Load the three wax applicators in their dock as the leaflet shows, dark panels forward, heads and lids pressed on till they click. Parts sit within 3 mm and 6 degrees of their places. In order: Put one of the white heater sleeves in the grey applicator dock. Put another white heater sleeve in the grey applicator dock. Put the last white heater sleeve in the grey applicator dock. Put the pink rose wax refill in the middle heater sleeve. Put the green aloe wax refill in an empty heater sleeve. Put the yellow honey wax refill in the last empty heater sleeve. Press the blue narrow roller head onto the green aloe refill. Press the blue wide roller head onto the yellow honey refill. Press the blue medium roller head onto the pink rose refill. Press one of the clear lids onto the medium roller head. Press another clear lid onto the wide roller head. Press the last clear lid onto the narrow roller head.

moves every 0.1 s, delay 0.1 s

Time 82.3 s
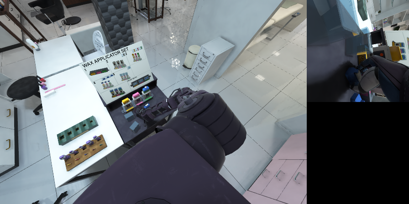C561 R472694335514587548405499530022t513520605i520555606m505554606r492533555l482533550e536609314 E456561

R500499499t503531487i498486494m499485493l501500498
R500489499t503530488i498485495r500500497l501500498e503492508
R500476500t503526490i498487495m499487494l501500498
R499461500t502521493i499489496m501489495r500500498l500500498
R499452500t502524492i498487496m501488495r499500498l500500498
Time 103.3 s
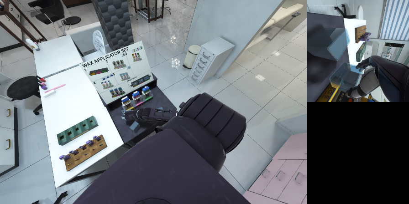C561 R453668321459565564416500446059t513504605i520576607m505574605r492534551l482533546e550619289 E456561

R500442502
R503443512
R508447524t501537493r500501498l500501498e513481529
R515460541500499500500e517470540
R520474554500498500500e519460547
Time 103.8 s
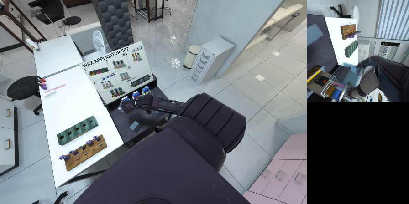C561 R456644327459565564416500446059t513504605i520577607m505574605r492534548l482535543e556614296 E456561

R522484561e518452548
R521491558500499501500r500501499e513452542
R517499545
R512506530
R506507514
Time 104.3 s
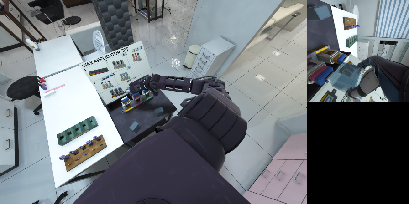C561 R465639352457565563417499444059t513504605i520577607m505574605r492535547l482535543e562594315 E456561

hold
R500501499501500499500
hold
R499500499
R499499499
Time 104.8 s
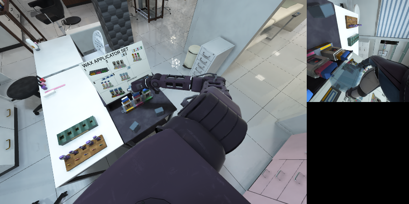C561 R467640355458565564417500445059t513504605i520577607m505574605r492535547l482535543e562591318 E456561

hold
Rt500537493r500501500
R499501498500499500500
R499505498500498499500
R499516498
R499527498
R499532499
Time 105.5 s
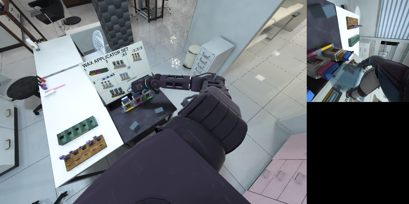C561 R466643355457565563418501443059t512504605i520577607m505574605r492536547l482535543e561591318 E456561

R500530499
R500522499
R500513498
R499507498
R499506499
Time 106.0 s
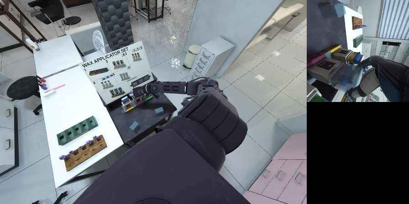C561 R467655355457565563418501443059t512504605i520577607m505574605r492536547l482535543e558596317 E456561

R499510499
R500511500
R500512498
R500514499
R499514500t506537494i501488501m501477495
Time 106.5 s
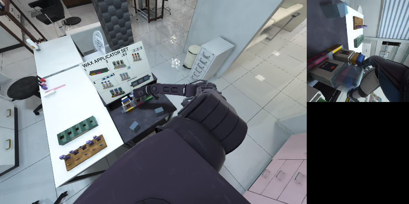C560 R466658355457564563418500443059t509504605i518577607m504574605r492536547l482535543e556599316 E456561

R499514501t506538493i500487500m501479495
hold
R499512500
R499506500
R499500500
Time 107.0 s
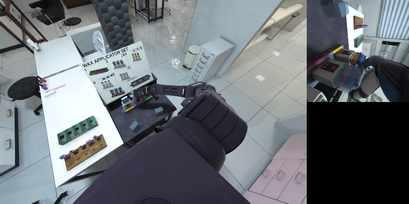C560 R466659356456564563417500444058t507504604i518575607m502574604r492536547l482535543e555601315 E456561

R499494500
R499490500
R499490499e503489508
Rt501538493m501479496
hold
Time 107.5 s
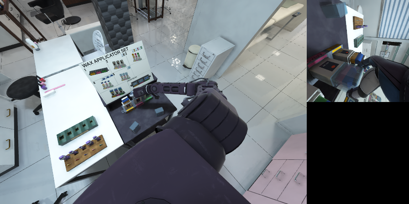C561 R467656354457565563418501443059t512504605i520575607m504574604r492536547l482535543e557596316 E456561

hold
hold
R499503499
R499507498
R500506498
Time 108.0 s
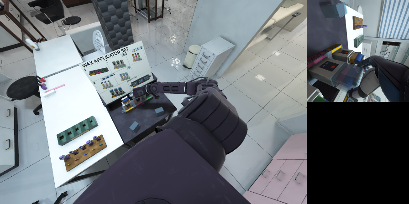C561 R466657355457565563418501443059t511504605i520575607m504574604r492536547l482535543e557596317 E456561

hold
Rt501537493
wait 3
Rt500519499i499494501m500489499
R499499499t501500500i500499500m500499500
Rt500498500i500502500m500502500
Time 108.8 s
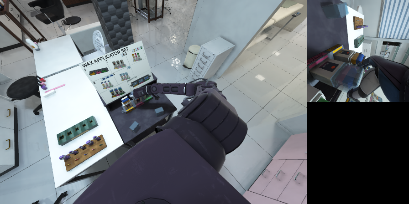C561 R467658355457565563418501443060t510504605i520576607m504575605r492536547l482535543e557597316 E456561

R499498499t500496500i500503500m500504500
R500493499i500504500m500504500
R500486499t500498500
R500479499t500499500
R499477499
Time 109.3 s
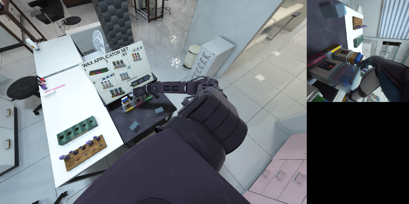C561 R467653355457565563418501443069t510499604i520581607m504580604r492536547l482535543e558594318 E456561

R499483499t500498500m500502500
Rt501498500i500501499m501503500r500500501l500499501
Rt502498500i500501499r500498505l500498505
Ri500502499m501501501r500499504l500499503
Ri500505498r500499505l501498503
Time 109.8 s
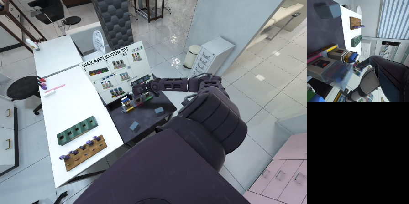C561 R467649355457565563418501443072t511496604i520579607m505582605r492535550l482533546e559592319 E456561

Rt501500500i500506498r500499504l501499502
Rl501499502
R499499498
Rr500500501l500500501
hold
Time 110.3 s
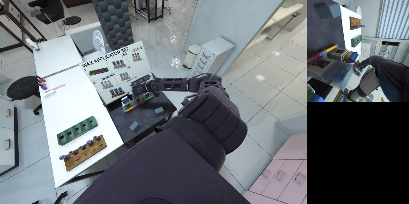C561 R467649355457565563418501443073t512496604i520581607m505582605r492534555l482532548e559592319 E456561

R499500498l500500501
hold
Rl500501501
R499498494t500494499i500508498m500506500
R499496485500498500500
R499501471500495500500
R499514457499492499500
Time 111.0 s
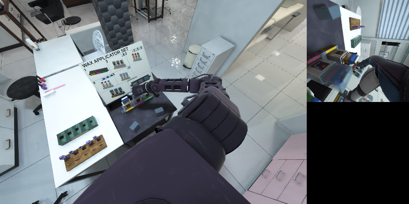C561 R466649352457565562418501442081t512491604i520586605m505587606r492534555l482533550e560593318 E456561

R498525446499491499500
R498531442499490499500
R498531441499490500500
R498532440499490500500
R498531441499490499500
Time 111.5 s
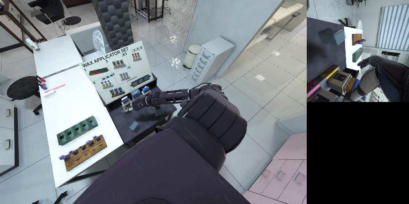C561 R466662325448566553429501430081t512490603i520587605m505588605r492534555l482533550e562601309 E456561

R498530444499490499500
R499525452499491499500
R499519464499493499500
R499512477
R499505490499498500500
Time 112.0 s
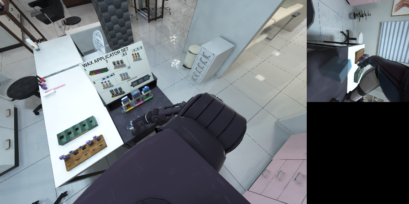C561 R465673303442568545439500421081t512490603i520587605m505588605r492534555l482533550e559607303 E456561

hold
hold
R499500499
R499501499t500508501i500495501m500496500
R499509499i500495501
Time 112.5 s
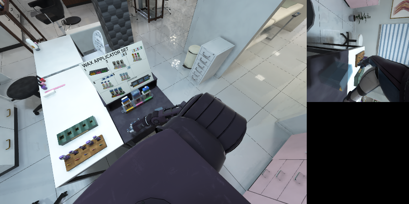C561 R465675300441568544440500420081t512490604i520587605m505588605r492534555l482533550e559608303 E456561

R499517499t500507501i500497500m500496500
R499521500t500505500i501501499m500496500
R500519500t500504500i501503498m500495500
R500512501t500504500i501505498m500495500
R500506500t500499500i500507498m500495500
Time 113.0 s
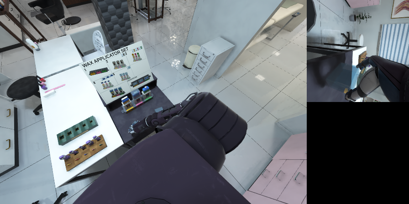C561 R465682300441568544440499420069t512500604i519580607m505581605r492534555l482533550e553608307 E456561

Rm500495500
Rm500495500
Rm500495500
Rm500495500
Rt501508501i500499501m500497500
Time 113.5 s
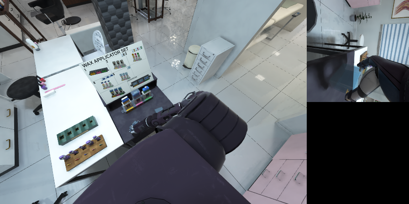C561 R465683300441568544440500420069t512498604i519585606m505574606r492534555l482533550e552608308 E456561

R500498499t501525500i500491502m500491498r500500498l500500498
R500488499t502539495i499483503m500484496
R499475499t502538493i499483502m500479495r500500497l501500498
R499461499i499484501m500476494l501501498
R499451499r500500498e528498476
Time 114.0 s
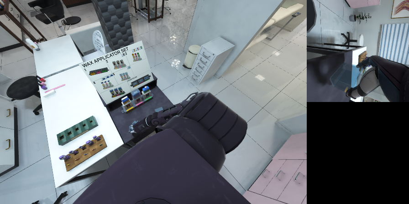C561 R465677300441568543440500420060t513504605i519579607m505575605r492534553l482533548e559608303 E456561

R500446500t501537493i499488501r500500498l500500498e525495481
R499446502t501538492r500500498l500500498e518493489
R494451512501503500500e509495499
R487457525500506500500m499477495r500500498l500500498e499498505
R481467540500510500500
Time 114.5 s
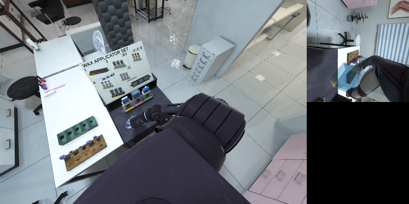C560 R464652303442568545439500421059t513505605i519577607m506575605r492534550l482534545e565606299 E456561

R477475550500512500500
R474480556500514500500i500488501r499501499l500501499
R474481557500514500500
R476482555500513500500
R479485549501512500500e471506512
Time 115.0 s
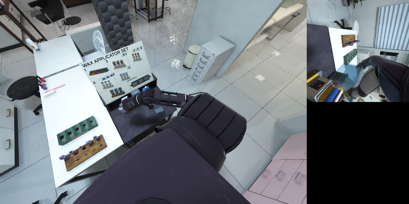C561 R455642326452568555425500434059t513505605i519577607m505575605r491534548l482534543e556608305 E456561

R484495536501509500500r500501499
R489505521501506500500
R495507509
hold
hold
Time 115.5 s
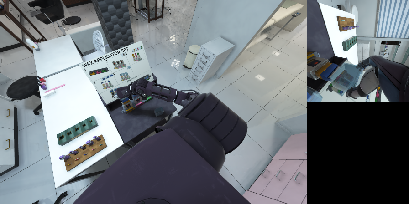C561 R448640342459568561417500444059t513505605i520577607m505575605r491535547l482535543e546610308 E456561

hold
hold
R500501498500499500500t500537493i499489501r500501500
R500504498500498499500
R500516498500498499500
R499528499
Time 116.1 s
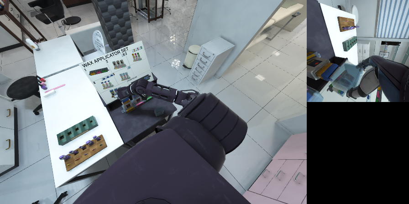C561 R448641342459568560418501443059t511505605i519577607m505575605r492536547l482535543e546610309 E456561

R499535499
R500532499
R500522499
R500513499
R500507499
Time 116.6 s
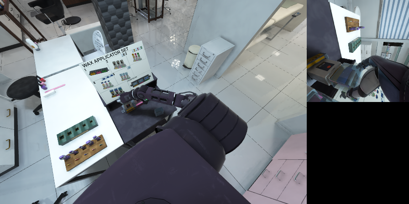C561 R448655342459568560418501443059t511505605i519577607m505575605r492536547l482535543e545612307 E456561

R500507499
R499509499
R499510499
R500512498t503537493
R500514499
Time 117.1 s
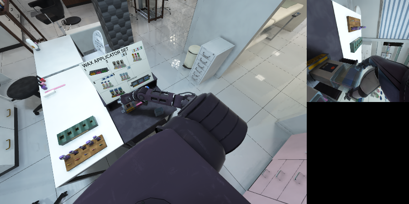C560 R448658342458568560418501443059t509505605i519577607m504575605r492536547l482535543e544612307 E456561

R499515500t507537493
R499515500t507538493i501487501m501479496
hold
R499512500
R499507500
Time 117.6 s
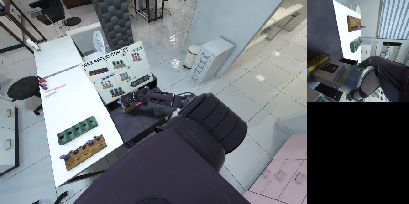C560 R447659343457567561418499443059t506504604i518576607m502575605r492536547l482535543e543612308 E456561

R499501500e500502497
R499495500
R499491500
R499491499
hold
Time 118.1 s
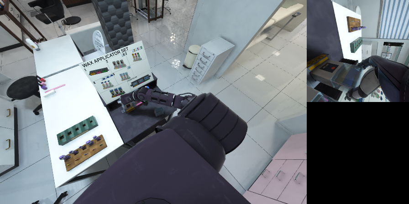C561 R448657342459568560418501443059t511504605i520576607m504575605r492536547l482535543e545612306 E456561

Rt502538492
hold
R500499499
R500501499
R500505499
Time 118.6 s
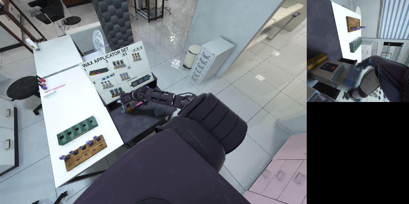C561 R448656342459568560418501443059t511504605i521576607m504575605r492536547l482535543e545612306 E456561

R500506498t501538493
hold
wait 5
Rt501538493m501479496
R500500500
hold
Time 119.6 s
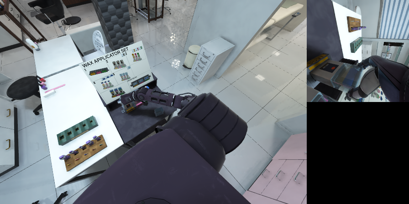C561 R448658342458568560418501443059t509504605i520576607m504575605r492536547l482535543e544612306 E456561

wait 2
R500499499t500520499i499494501m500489499
Rt501500500i500499500m500499500
Rt500498500i500502500m500502500
R500496499t500497500i500503500m500504500
R500486499t499498500m500504500
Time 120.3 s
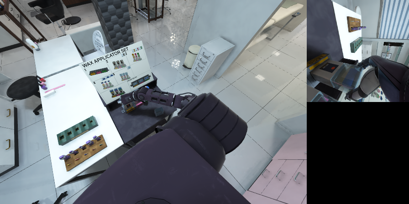C561 R449658342459568560418501443065t510501604i521580607m504577605r492536547l482535543e544612306 E456561

R501474499499502499500
R507465497494508496500t499499500
R516466496488515493500
R523481496483521491500t502497500i500504499m501503500r500498502l500500502
R527500496480525491500t503497500i500503499r500499502l500499503
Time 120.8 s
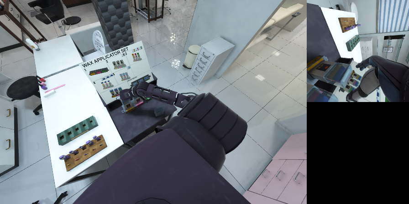C561 R453645341471577557411501454069t509498604i520579607m504580605r492536547l482535543e547612306 E456561

R529512496477527492500t503498500i500503498r500499506l500500504e503510482
R530514496476527494500i500503498r500499505l500499504
R530514497476526496500i500505498r500500503l500500502
R530514497477526498500r500500502l500500501
R530515497477527501500i500505498l500500501
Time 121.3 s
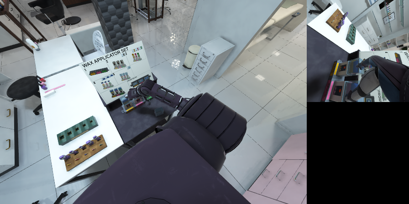C561 R470652339500597525400500500073t512496604i520580607m505583605r492534554l482534548e550616297 E456561

R531515497476527503500
R532515497476526505500i500504498r500500501
R533515497477526507500e514503477
R533516497478526509500l501499501
R533516496479526510500
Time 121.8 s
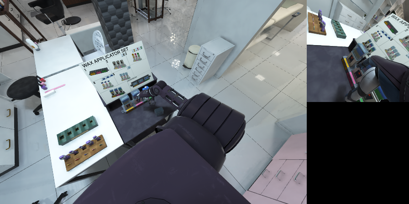C561 R486659336493599486410500544073t512496604i520581607m505583605r492534555l482533549e557617286 E456561

R534516496480526512500
R535517496482527514500
R535517495483527516500
R534517494485526517500
R533517494487525518500
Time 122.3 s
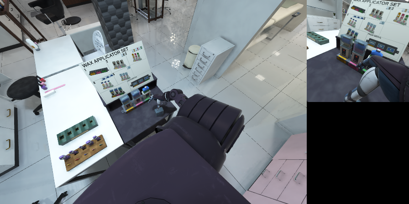C561 R500666334462586468435500576073t512496604i520581607m505583605r492534555l482533550e562617275 E456561

R531519494489524518500
R524519495492519515500
R515518497495513510500
R507512499498506505500
hold
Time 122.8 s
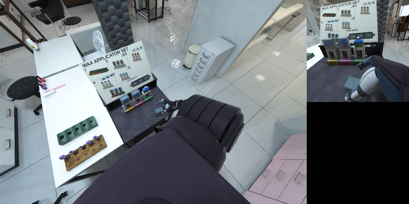C561 R512675332432568473463500593073t512496604i520581607m505583605r492534555l482533550e559619263 E456561

R499501500500500500500
hold
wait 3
R498499501
hold
hold
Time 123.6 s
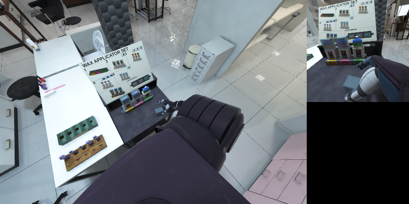C561 R512675332432568473463500593073t512496604i520581607m505583605r492534555l482533550e559619263 E456561

hold
R499509499t501505500i500502498m500494500
R499518499
R499522500t500504500m500495500
R499520501t500504500m500495500
R499512500t500505500i501503498m500495500
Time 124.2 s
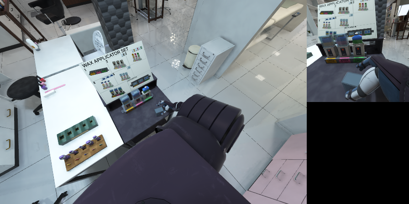C561 R512680332432568473463500593065t513501605i519580607m505577605r492534555l482533550e556621265 E456561

R499505499i501503498m500495500
Rt500504500i500508498m500495500
Rt500504500i500508498m500495500
Rt500504500m500495500
Rt500504500m500495500
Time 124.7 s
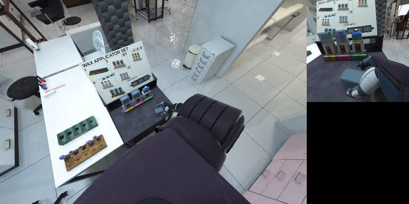C561 R512683332432568473463500593058t513507605i520585606m505569605r492534555l482533550e555622266 E456561

Rt500504500m500495500
Rt500504500m500495500
Rt500504500m500495500
Rm500495500
Rt500498500m501500500
